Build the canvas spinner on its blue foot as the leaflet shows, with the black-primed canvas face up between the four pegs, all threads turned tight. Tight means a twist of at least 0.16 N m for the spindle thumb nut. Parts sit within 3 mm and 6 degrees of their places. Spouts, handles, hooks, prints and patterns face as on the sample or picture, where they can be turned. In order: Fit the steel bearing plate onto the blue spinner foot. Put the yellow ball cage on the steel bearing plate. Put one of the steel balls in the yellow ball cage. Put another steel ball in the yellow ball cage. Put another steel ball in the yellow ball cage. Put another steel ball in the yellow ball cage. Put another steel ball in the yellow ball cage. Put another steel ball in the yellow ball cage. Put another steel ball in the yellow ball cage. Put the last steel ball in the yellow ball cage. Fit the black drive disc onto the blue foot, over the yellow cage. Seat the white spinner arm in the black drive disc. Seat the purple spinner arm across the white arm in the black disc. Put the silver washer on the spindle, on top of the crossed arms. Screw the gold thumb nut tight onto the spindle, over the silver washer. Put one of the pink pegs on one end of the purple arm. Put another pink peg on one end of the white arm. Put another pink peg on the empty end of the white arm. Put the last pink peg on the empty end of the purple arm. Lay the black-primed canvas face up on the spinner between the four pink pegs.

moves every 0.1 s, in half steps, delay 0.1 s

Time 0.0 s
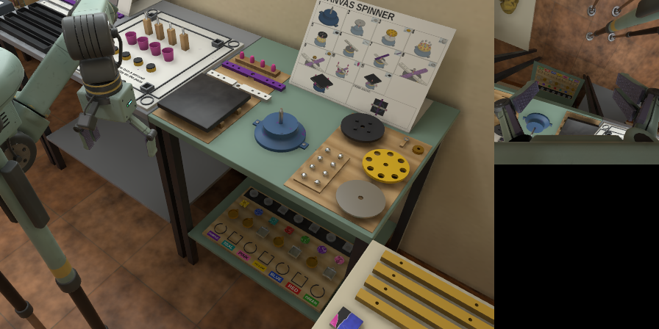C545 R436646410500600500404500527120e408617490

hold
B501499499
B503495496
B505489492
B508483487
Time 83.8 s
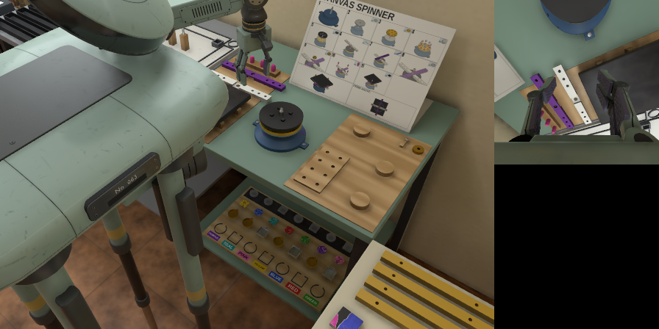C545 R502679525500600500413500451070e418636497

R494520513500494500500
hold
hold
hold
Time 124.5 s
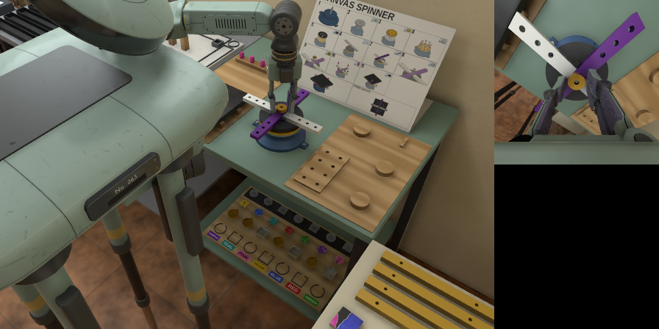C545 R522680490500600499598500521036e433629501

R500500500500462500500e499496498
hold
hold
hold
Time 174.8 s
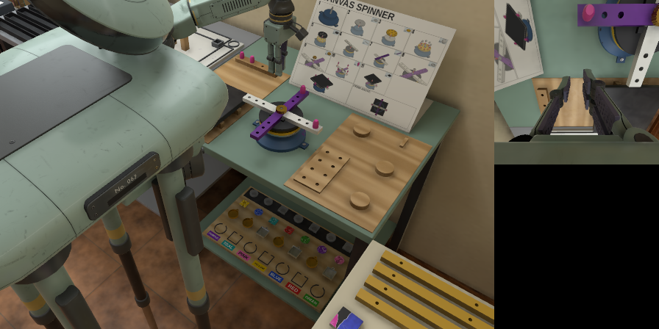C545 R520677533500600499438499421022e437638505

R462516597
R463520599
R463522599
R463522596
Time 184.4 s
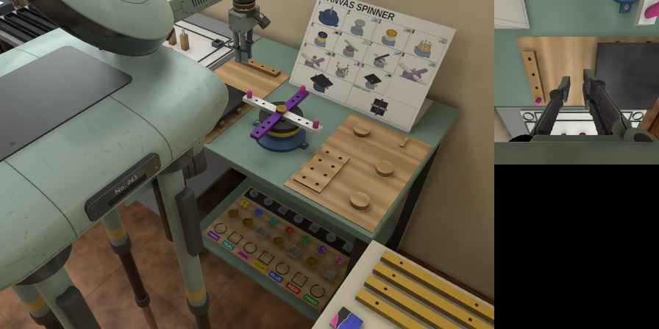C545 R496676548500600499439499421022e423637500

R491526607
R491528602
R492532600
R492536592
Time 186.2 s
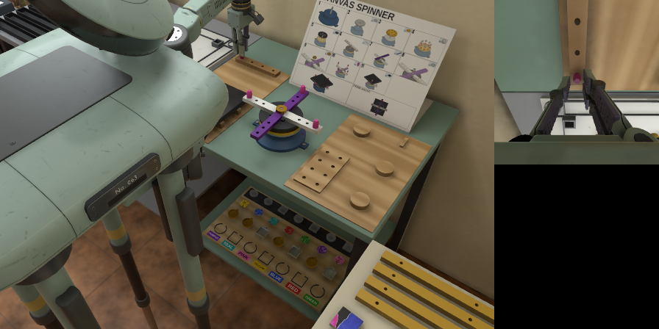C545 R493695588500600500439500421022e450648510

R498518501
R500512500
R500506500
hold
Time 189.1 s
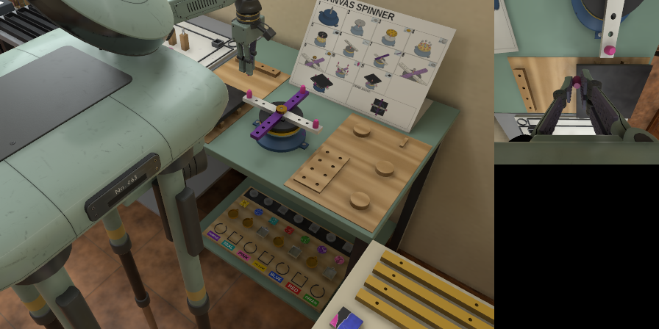C545 R499672523500600501439501421014e417634496

R511486397
R513488393
R512492391
R511494394
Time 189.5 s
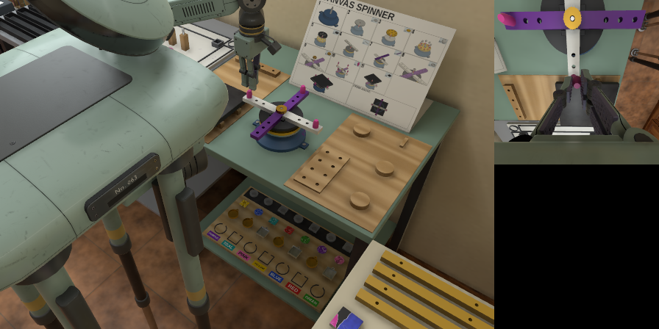C545 R502670500500600501439501421014e414630492

R510496392
R512502391
R510512404e522496512
R510520418e525510522
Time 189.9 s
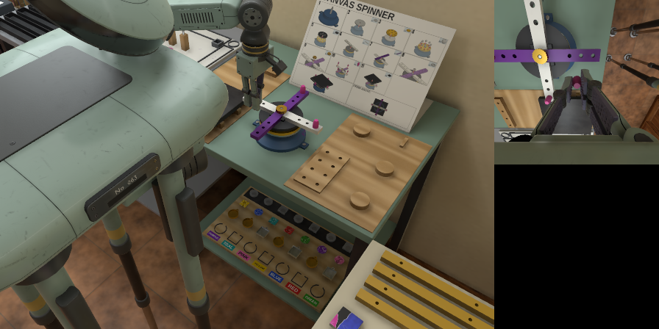C545 R504670477500600501439501421014e415624490

R506528449
R503530479
R502520492
hold
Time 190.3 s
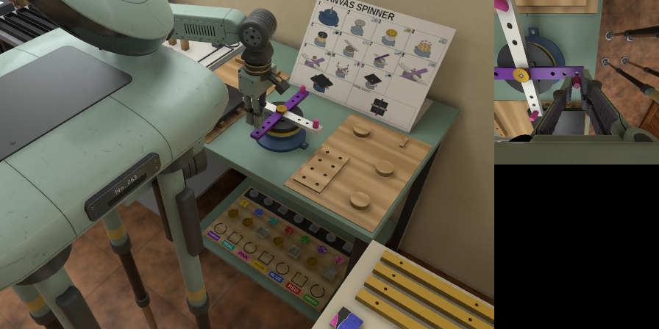C545 R505675468500600500439500421014e419626493

hold
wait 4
R501512502
R501522502
R500522500
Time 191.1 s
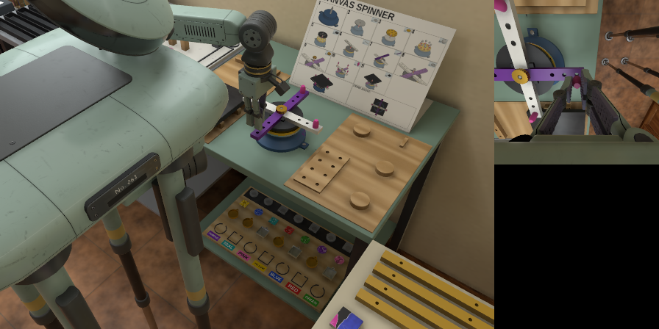C545 R505676468500600500439500421014e419627493

R500518500
R500516500
R500518500
R500520500
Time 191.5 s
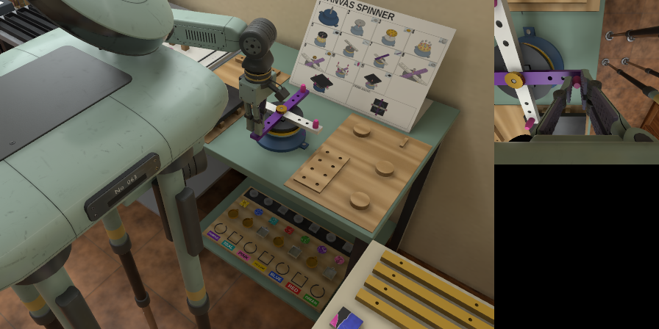C545 R505680468500600500439500421014e419628494

R500520500
R500516500
hold
hold
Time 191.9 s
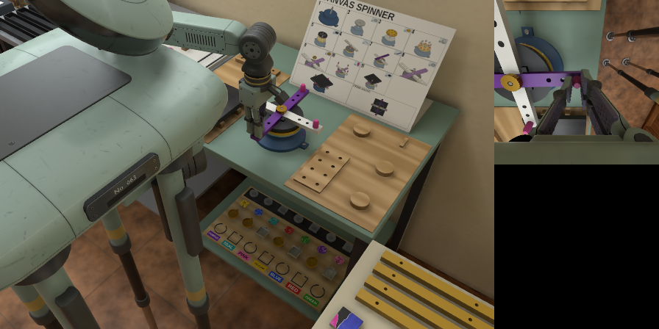C545 R505682468500600500439501421014e419629494

R498508501
R498504501
R498500501
R500496500
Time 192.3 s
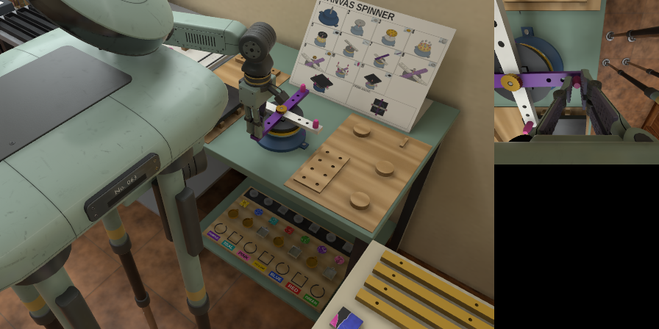C545 R505682468500600500438500421014e419629494

R500496500
hold
hold
hold
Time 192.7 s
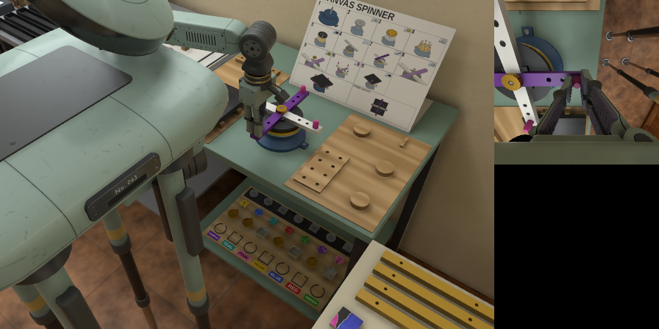C545 R505682468500600500439500421014e419629494

hold
R500500500500500500510
R500500500500500500508
hold
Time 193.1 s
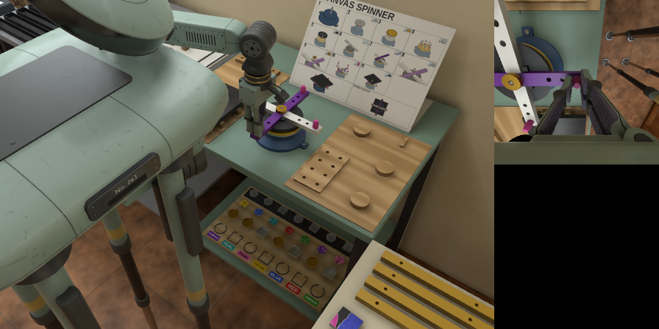C545 R505682468500600500439500421015e419628494

hold
hold
hold
R500480500
R500462500
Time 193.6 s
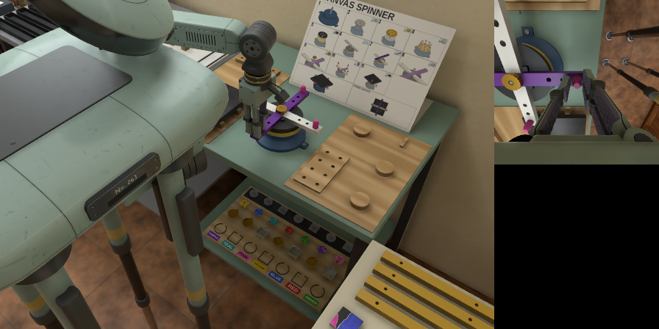C545 R505682468500600500439500421022e419628494

R500458500
R500466500
R500482500
hold
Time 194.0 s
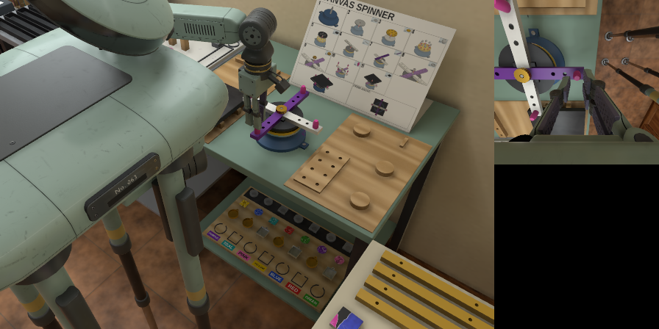C545 R505673468500600500439500421022e419626493

R500500500
hold
B499500500
B494501500
B486503500
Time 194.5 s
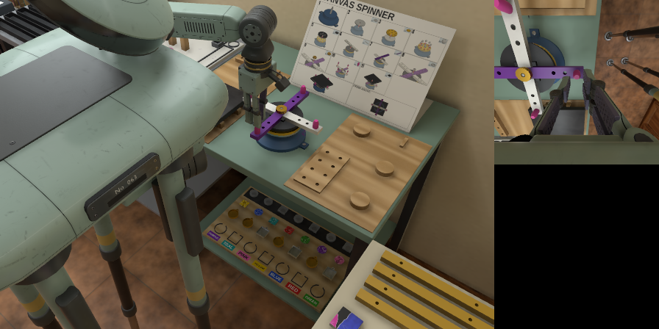C545 R505673468500600500439500421022e419626493

B475504500
B464505500
B456507500
B448508500
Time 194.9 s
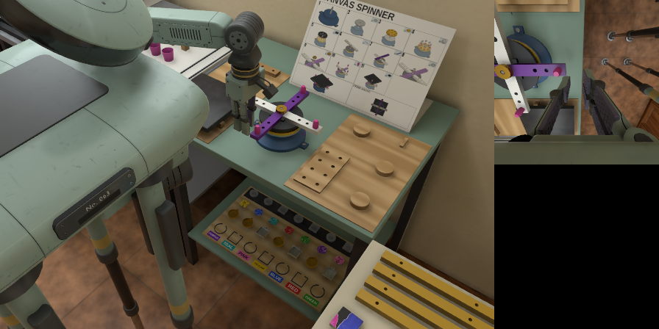C545 R496673459500600500439500421022e412626486

B442509500
B438509501
B436510501
B435510500
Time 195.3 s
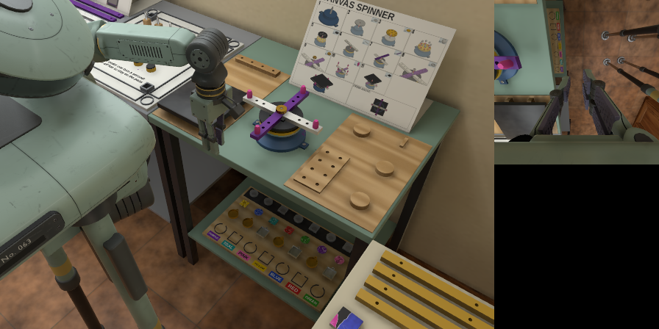C545 R477673441500600500439500421022e394626469

B434510500
B437509500
B442509500
B448508500
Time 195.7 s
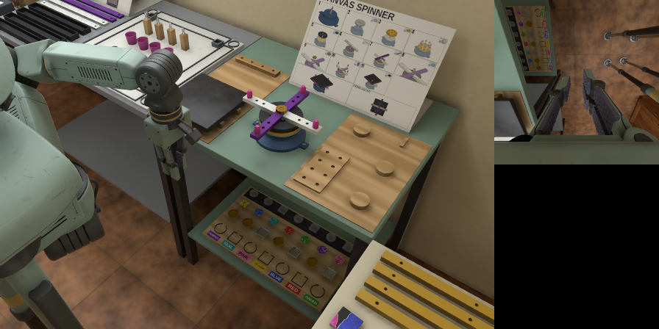C545 R456673421500600500439500421022e373626449

B454507500
B462506500
B472504500
B483502500
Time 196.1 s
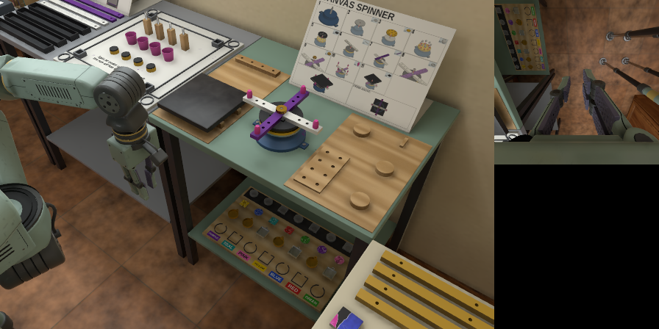C545 R442672408500600500439500421022e358626434

B492501500
hold
hold
hold
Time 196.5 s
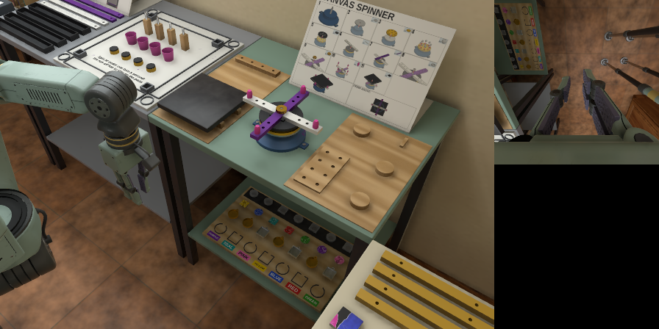C545 R440673406500600500439500421022e354626431

hold
hold
hold
R502502496496500498500
R510504489492498495500e498504501
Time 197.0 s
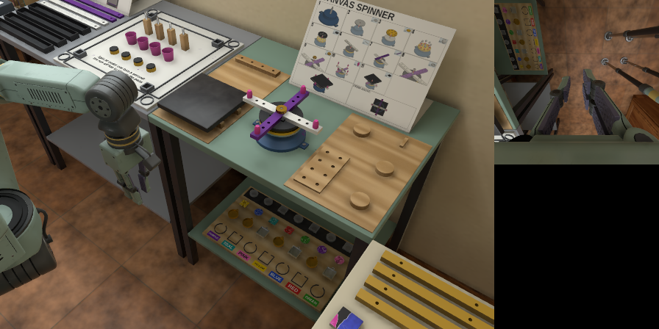C545 R440673406500600500439500421022e354626431

R516508480486498492500e494504499
R521508473481496488500e492506498
R528508466474494485500e486510500
R537504461468492480500e486516500
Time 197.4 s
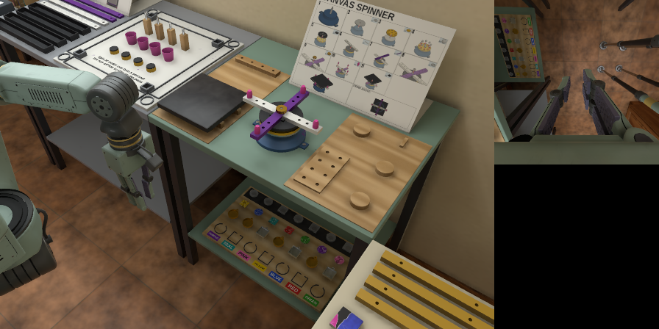C545 R443674402506599490440496420022e353627431

R545500455464488476500e483520499
R550492452460484473500e480522498
R557482455453480470500e477526498
R564470462449476468500e475528497
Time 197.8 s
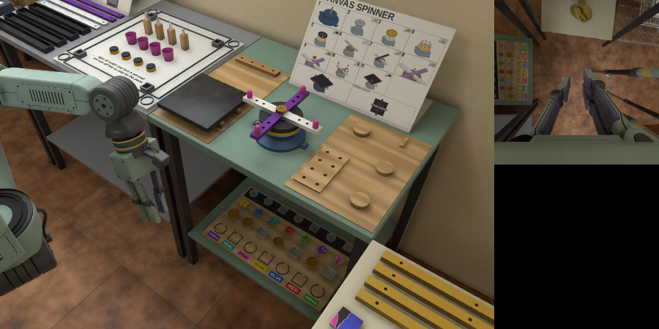C545 R452674392523591467445484418022e350630431

R571456474447470465500e473528495
R575444488446462463500e472532494
R576436509443456462500e470534493
R572434535444452464500e471536492
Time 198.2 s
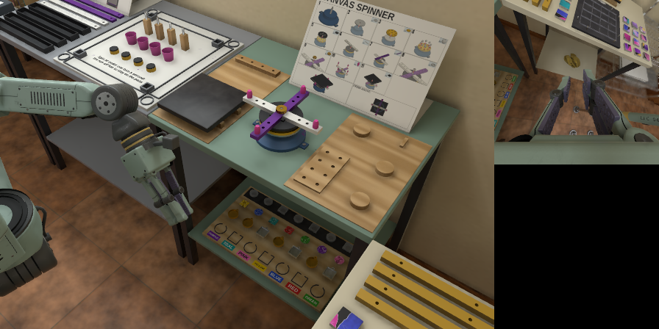C545 R467665386553564444457463417022e346635430

R565434563445448466500e470536490
R559438590444442467500e469536489
R545448613444438471500e471536488
R530464635447434476500e471538488
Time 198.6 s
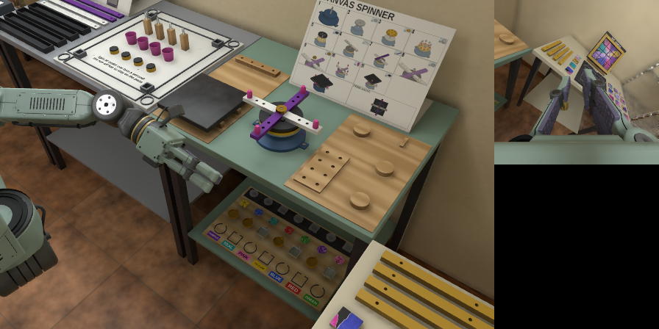C545 R482651399585525453476438425022e340642428

R512482651450432480500e470538486
R493500662449430482500
R475520664450430489500
R459538660453430492500e476530484
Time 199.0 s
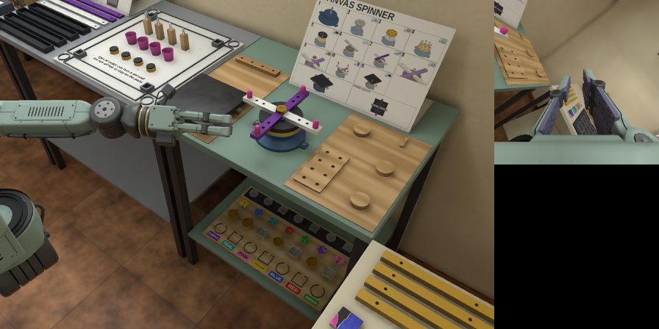C545 R486647430600500495497415448022e334650426

R443556647456434497500e480528484
R431572631459438502500e480528484
R426578612461442506500e482522486
R424582590464448506500e487518487
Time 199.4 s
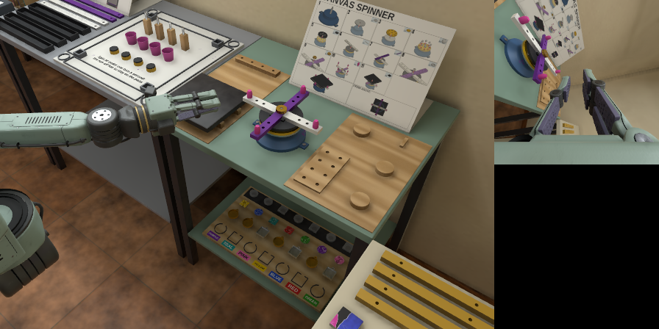C545 R474658462591504542513403482022e329656422

R425582573468454509500e491518489
R429578556470460509500e489516490
R437568542475466509500e496512493
R447558528481472507500e494510494
